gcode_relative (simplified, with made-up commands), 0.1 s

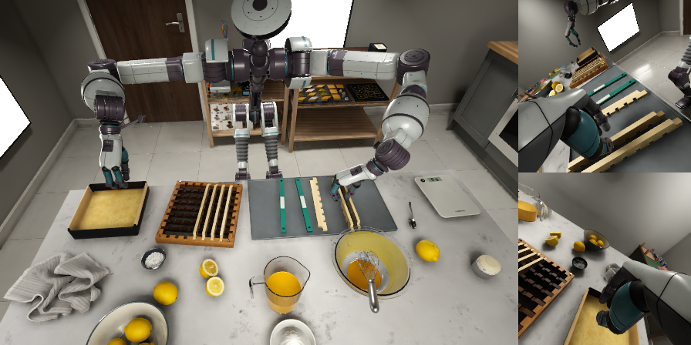R 649 -539 179, 0 -1 -100, 99 -14 0, 15, tips 21 40 153, 30 75 154, 6 76 155. L 699 269 60, 0 0 -100, 3 100 0, 15, tips 22 -40 154, 30 -75 154, 6 -75 155. Base. Camera 1414 -140 913, -71 8 -70, 10 99 0

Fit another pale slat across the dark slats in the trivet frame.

T1 G91 G1 X0.0 Y0.0 Z0.0 A0.0 B0.0 C0.0 S14.5
T2 G91 G1 X0.3 Y0.9 Z-2.5 A0.0 B0.0 C0.0 S14.6
